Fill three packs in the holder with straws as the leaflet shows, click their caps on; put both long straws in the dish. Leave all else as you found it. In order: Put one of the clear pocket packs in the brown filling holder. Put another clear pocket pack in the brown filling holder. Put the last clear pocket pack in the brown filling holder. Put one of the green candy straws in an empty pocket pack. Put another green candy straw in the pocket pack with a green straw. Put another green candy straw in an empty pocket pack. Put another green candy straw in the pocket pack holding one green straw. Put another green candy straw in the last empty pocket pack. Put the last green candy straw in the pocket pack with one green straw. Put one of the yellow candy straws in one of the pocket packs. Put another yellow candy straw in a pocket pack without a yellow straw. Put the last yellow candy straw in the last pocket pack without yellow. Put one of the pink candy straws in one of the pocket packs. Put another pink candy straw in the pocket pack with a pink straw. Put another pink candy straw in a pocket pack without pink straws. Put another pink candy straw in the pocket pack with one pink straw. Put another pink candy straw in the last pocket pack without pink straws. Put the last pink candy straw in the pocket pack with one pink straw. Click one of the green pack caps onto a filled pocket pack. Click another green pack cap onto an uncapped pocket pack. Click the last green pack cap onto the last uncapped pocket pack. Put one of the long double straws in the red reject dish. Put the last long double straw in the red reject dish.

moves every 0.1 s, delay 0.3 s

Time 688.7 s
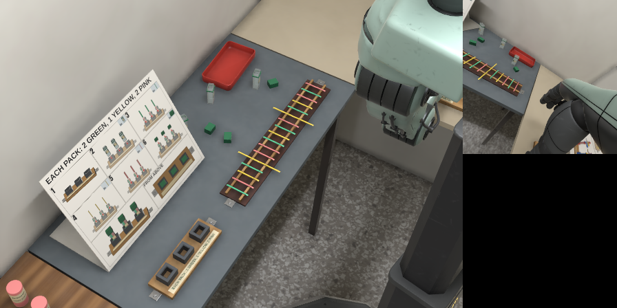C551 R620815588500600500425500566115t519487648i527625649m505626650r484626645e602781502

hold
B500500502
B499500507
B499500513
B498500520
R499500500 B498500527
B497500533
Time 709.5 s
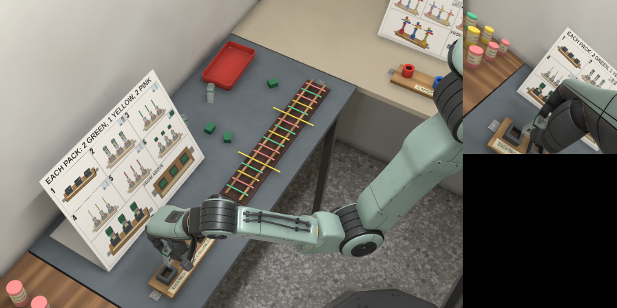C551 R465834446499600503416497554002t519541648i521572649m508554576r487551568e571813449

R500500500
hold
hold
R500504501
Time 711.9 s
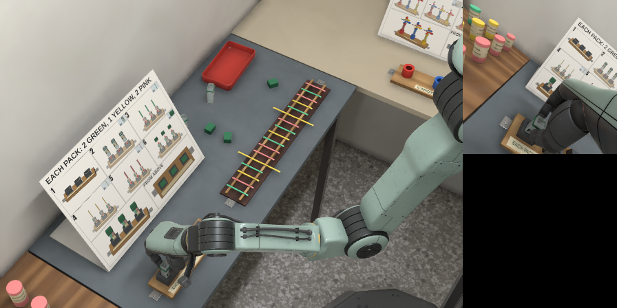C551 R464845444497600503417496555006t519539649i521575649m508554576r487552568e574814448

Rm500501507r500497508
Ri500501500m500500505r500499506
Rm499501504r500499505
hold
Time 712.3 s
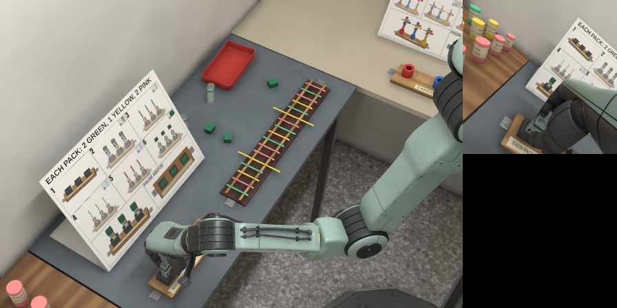C551 R464845444497600503417496555012t519534649i520578650m508553581r487550573e574814448

Rm500500503
R501499500m500500502r500500501
R500493500m500500502
R500486501m500500502
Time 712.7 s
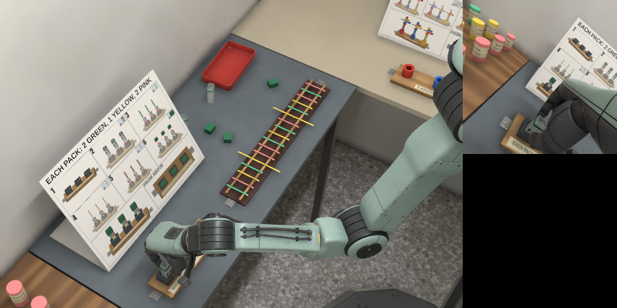C551 R464845444497600503417496555014t519534648i521580650m508554586r487548579e574814448

R503478505499501500500
R506473511t500498500i499501500m500499501
R512472523498502502500m500499501
R519475534496504503500i500501500
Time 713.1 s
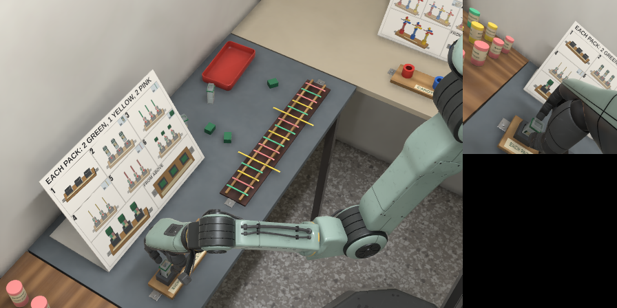C551 R465841444497600502417496555013t519534648i521580650m508553588r487548580e573814448

R523478542495505503500
R523479544495505504500
R520483546496505504500
R516486549496505504500
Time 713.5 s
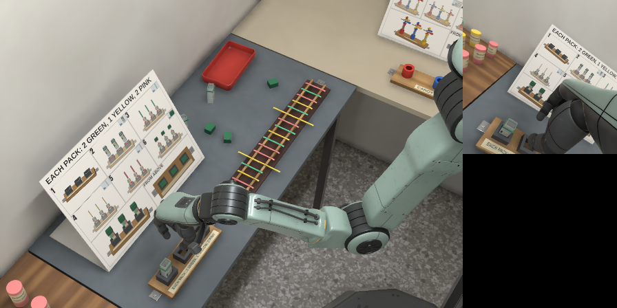C551 R471829456493600498419496559015t519532648i520580650m508552590r487548580e576815451

R511491552496505504500
R508494553496505503500
R505497554496505503500
R502500555496505504500
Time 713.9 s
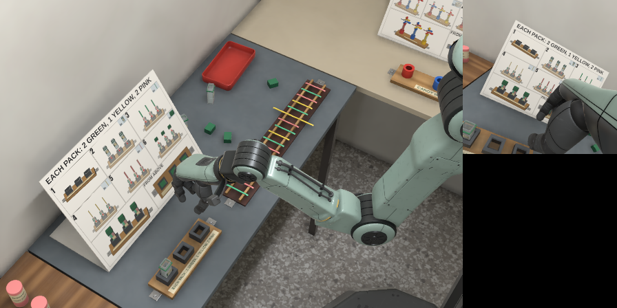C551 R479822477486599491424495565015t519532648i520580650m508552590r487548580e582817458

R500501554496505504500
R500500554496505504500
R500501554496505505500
R501501554496506505500
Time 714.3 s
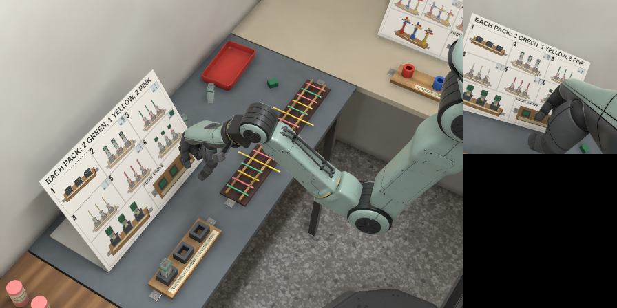C551 R480821500480597486429496571015t519532648i520580650m508552590r487548580e583817466

R501501554496506504500
R500502553496505504500
R499504553496505504500
R498509552497505504500
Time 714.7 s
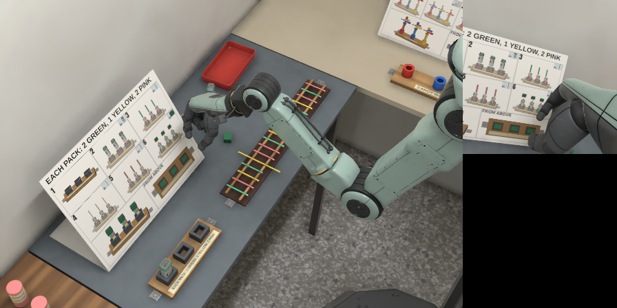C551 R480821524472594480435497576015t519532648i520580650m508552590r487548580e581815475

R495517549497506505500
R493524546496506505500
R492528541496505504500
R492528534497504504500
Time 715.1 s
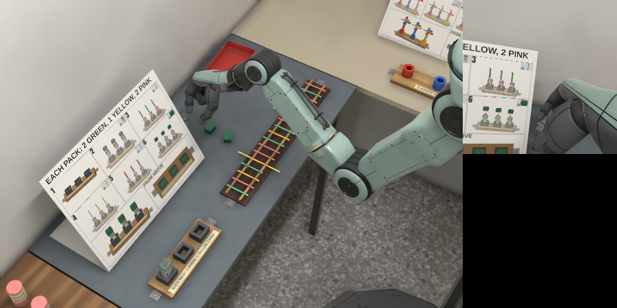C551 R479824548465591476441499581015t519532648i520580650m508552590r487548580e578811486

R494523521499503503500
R497516509
R499508501501502500500
hold
